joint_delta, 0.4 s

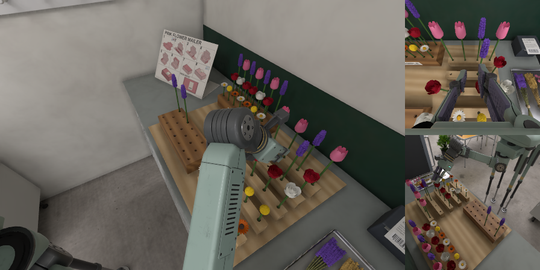R joints 52 99 -57 94 -108 89 40, 864 -50 248, 70 1 -71, 1 -100 0, 24. Torso joints 590. Base. Camera 549 -226 645, 31 60 -74, 88 -47 -2

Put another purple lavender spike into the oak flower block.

R490444453455446435455500 B500500500
